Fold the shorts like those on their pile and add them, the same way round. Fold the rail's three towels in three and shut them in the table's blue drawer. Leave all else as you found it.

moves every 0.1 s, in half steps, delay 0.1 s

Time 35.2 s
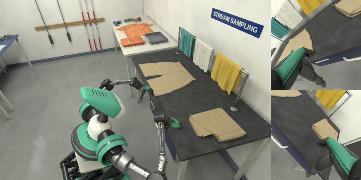C538 R546731430500600500587500549096t515488623i521606624m504606625r487607622l472604602e514725344 L509731519500600499412500452096t515512623i521394624m504394625r487393622l472396602e421717551

hold
R498494500 L498494500
R498482498e500494504 L498482500e503498494
R498468498500500498500e495484505 L498468498500500498500e503492490
R496458498e490468503 L496456498e498478486
R494452497500500498500e488458503 L494452497e496466485
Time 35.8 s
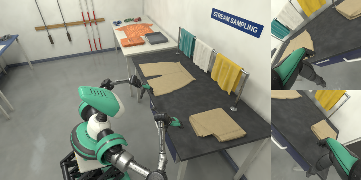C538 R546726430501600500587499549096t515488623i521606624m504606625r487607622l472604602e514723345 L509726519501600500412500452096t515512623i521394624m504394625r487393622l472396602e422716550

R496444500e489456507 L496444498502500500500e498460484
R500444500e491456509 L500446500e498460482
R500448500e489454507 L502450500e496458483
R500454500e488454503 L500454500e492458485
R500458500e486456500 L498456500e492460487
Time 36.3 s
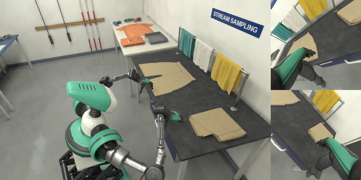C538 R546712429501600500587499549096t515488623i521606624m504606625r487607622l472604602e511712347 L508712519501600500412501452096t515512623i521394624m504394625r487393622l472396602e421705546

R500458500e486456498 L498458500e490460487
R500458500e486456500 L500460500e490460487
R500458502e486456502 L500458500e492458485
R500454500e488454503 L500454500e494456485
R500458500e488458503 L500458500e494460487
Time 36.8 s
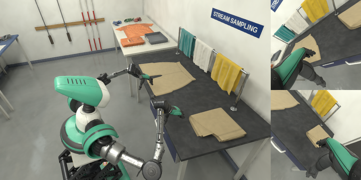C538 R546701430501600501587499549096t515488623i521606624m504606625r487607622l472604602e508700347 L508700519500600500412501452096t515512623i521394624m504394625r487393622l472396602e419694542

R500460500e488462503 L500462500e494464487
R502460500e488460503 L502462500e494462485
R500458500e488458503 L502458500e494460485
R500458500e489458505 L500456500e496460485
R500460500e489460505 L500460500e496464485
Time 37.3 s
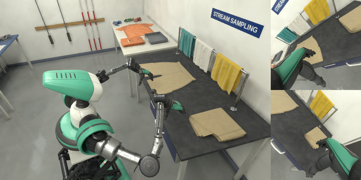C538 R546690430501600500587499549096t515488623i521606624m504606625r487607622l472604602e505689348 L509690519501600500412501452096t515512623i521394624m504394625r487393622l472396602e418684538

R500462502500500502500e489462507 L500462502e498466484
R502464502e489462507 L500466500e496468483
R502470500e488466503 L502472500500500502500e496472483
R500482500e492482503 L502484500e502486486
R500494500e497498506 Le503502490
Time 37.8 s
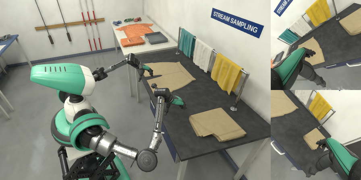C538 R546681430500600500587500549096t515488623i521606624m504606625r487607622l472604602e502679349 L509681519500600500412500452096t515512623i521394624m504394625r487393622l472396602e417675534

Re499508506
R502498500
R500496500500500500500
L498496500
R498496500
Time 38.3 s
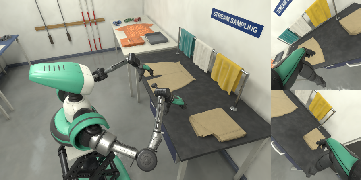C538 R547681430500600500587500549096t515488623i521606624m504606625r487607622l472604602e501679350 L509681519500600500412500452096t515512623i521394624m504394625r487393622l472396602e418675533

B502501502
B505502505
B509503509
B513504513
B517505517
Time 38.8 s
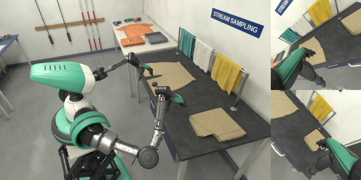C538 R548681435500600500586500550096t515488623i521606624m504606625r487607622l472604602e503679353 L509681523500600500413500450096t515512623i521394624m504394625r487393622l472396602e417675535

B520507521
B524508524
B527509527
B530510530
B533512534
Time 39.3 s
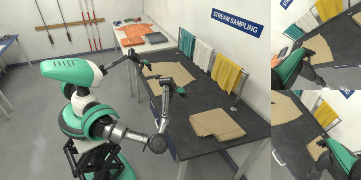C538 R554681457500600500582500557096t515488623i521606624m504606625r487607622l472604602e516679370 L508681541500600500418500443096t515512623i521394624m504394625r487393622l472396602e416675544

B535513536
B537513538
B539514539
B540514541
B541515542
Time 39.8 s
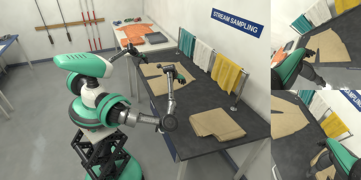C538 R561681493500600500573500568096t515488623i521606624m504606625r487607622l472604602e534679402 L503681571500600500426500433096t515512623i521394624m504394625r487393622l472396602e412675561

B541515542
B541515542
B541515542
B541515541
B540514540
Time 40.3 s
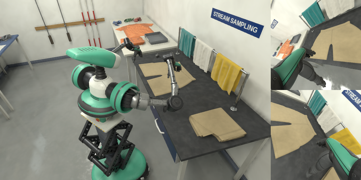C538 R561681535500600500562500578096t515488623i521606624m504606625r487607622l472604602e549679440 L493681603500600500437500422096t515512623i521394624m504394625r487393622l472396602e404675579

B538513539
B536513537
B534512535
B532511532
B529510529
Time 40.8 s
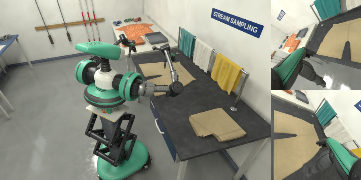C538 R557681572500600500551500586096t515488623i521606624m504606625r487607622l472604602e557679477 L479681630500600500448500414096t515512623i521394624m504394625r487393622l472396602e395675594

B525509526
B522507523
B519506519
B515505515
B511504511
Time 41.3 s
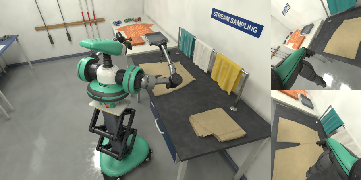C538 R552681594500600500543500590096t515488623i521606624m504606625r487607622l472604602e560679501 L470681646500600500456500410096t515512623i521394624m504394625r487393622l472396602e388675604

B507503507
B504501504
hold
hold
hold
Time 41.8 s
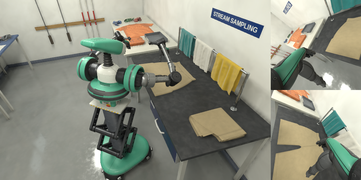C538 R550681599500600500542500591096t515488623i521606624m504606625r487607622l472604602e560679508 L467681649500600500457500410096t515512623i521394624m504394625r487393622l472396602e385675606

hold
hold
B502499500
B507497500
B514494499
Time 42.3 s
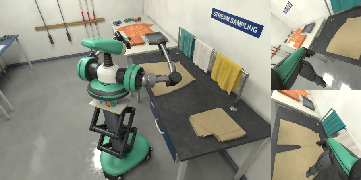C538 R550681599500600500542500591096t515488623i521606624m504606625r487607622l472604602e561679508 L467681649500600500457500410096t515512623i521394624m504394625r487393622l472396602e386675606

B522491498
B529489497
B533487497
B534486498
B534486498
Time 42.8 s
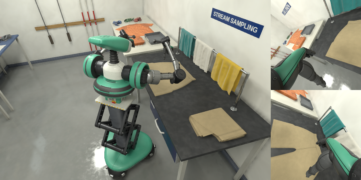C538 R562681609500600500542500591096t515488623i521606624m504606625r487607622l472604602e570679516 L479681659500600500457500410096t515512623i521394624m504394625r487393622l472396602e396675615

B531488498
B526490498
B519493498
B511496499
hold
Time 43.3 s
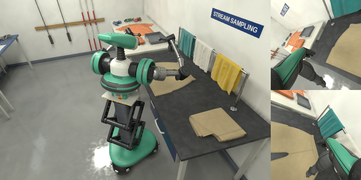C538 R574682618500600500543500590096t515488623i521606624m504606625r487607622l472604602e582679526 L491681669499600499456499410096t515512623i521394624m504394625r487393622l472396602e408675626

hold
hold
hold
hold
hold
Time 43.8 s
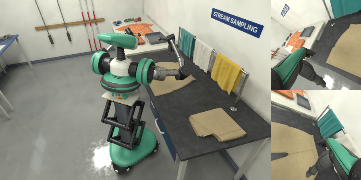C538 R573681618500600500543500590096t515488623i521606624m504606625r487607622l472604602e582679527 L491681669500600500456500410096t515512623i521394624m504394625r487393622l472396602e409675627

hold
hold
R509502495500502500500t500505501i500495501m500494500r500495500l500496502 L506504483500502500500t500495501i500505501m500506500r500506500l500504502
R519508492500504500500t500511501i500489501m500489500r500489500l500492504 L514510467500506500500t500489501i500511501m500511500r500511500l500508504
R527512489500506500500t500511501i500488501m500488500r500488500l500493504 L521514456500508500500t500489501i500512501m500512500r500512500l500507504
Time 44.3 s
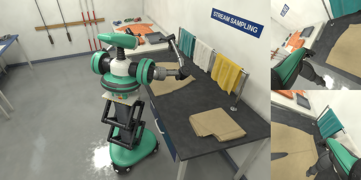C538 R574681617500600500544500590096t515491624i521602625m504603625r488603622l472602604e582679526 L492682667500600500455500411096t515509624i521398625m504397625r488397622l472398604e409675627

R530514487500508500500t500512500i500488500m500488500r500488500l500495502 L522514452500508500500t500488500i500512500m500512500r500512500l500505502
R532516486500508500500t500511500i500490500m500488500r500489500l501494503 L525516445500508500500t500489500i500510500m500512500r500511500l501506503
R534518486500508500500t500511500i500496500m500498500r500494500l501493503 L525518441500510500500t500489500i500504500m500503500r500506500l501507503
R536518486500510500500t500502500m500499500r500499500l500492502 L528522437500510500500t500498500m500501500r500501500l500508502
R538522484500510500500t500504500i500498500m500498500r500498500 L530524433498510500500t500496500i500502500m500502500r500502500
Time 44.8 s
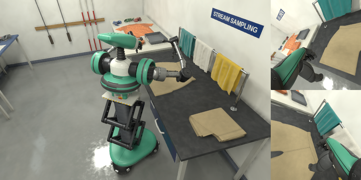C538 R582686614500600500550500587063t515509624i521587626m504588625r488587622l473591609e583680521 L498686653500600500448500414063t515491624i521413626m504413625r488413622l473409609e410679626

R540524485500510498500t501517498i500490499m500493499l500498500 L531526429498512500500t501483498i500510499m500507499l500502500
R540528485500512498500t500501500i500499500m500498500 L533528425500512500500t499500500i500501500m500502500
R540528485500512500500t500495500i500501500m500499500 L533530423500512500500t499505500i500499500
R542530485500512500500 L534532421500514500500m500499500
R542532485500512500500 L534534420500514500500e527514493
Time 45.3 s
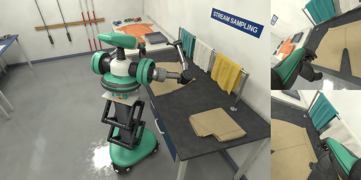C538 R593693610500600500558500581057t515512624i521584625m504584625r488585622l473587609e584680514 L506693634500600500440500420058t515489624i521416625m504415625r488415622l473413609e415684625

R540534485500514500500 L536536418500514500500
R540536487500514500500 L536536418500514500500
R540538487500512500500 L536538416498514500500
R538538486500512498500 L536540416498514500500
R536538488500514498500 L536542416500514500500
